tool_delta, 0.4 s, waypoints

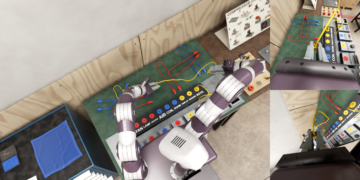R 286 1155 591, -79 56 26, 50 82 -26, 15. L -20 1335 595, 68 59 44, 49 9 -87, 15. Base. Camera 1554, -11 91 39, 99 12 0

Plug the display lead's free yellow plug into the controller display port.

R518654449482533457485 L513573538496505496485 B500500500
